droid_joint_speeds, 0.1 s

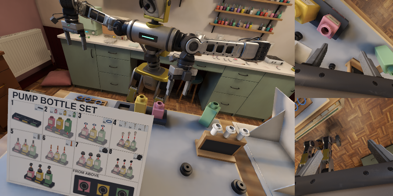R joints 5 100 15 124 -70 101 -143, 300 -360 249, 0 0 -100, 0 -100 0, 110. L joints 132 75 -121 138 -84 87 103, 316 273 190, 15 3 -99, -67 74 -7, 76. Torso joints 385. Base. Camera 837 343 533, -73 -30 -62, -45 88 11

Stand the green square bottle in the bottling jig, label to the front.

[-0.01, 0.01, 0.00, 0.00, 0.01, -0.01, 0.00, 0.00, 0.14, 1.14, 0.20, -0.15, -0.02, 0.78, -0.40, 0.31, 0.000, 0.000, 0.000, 0.00]
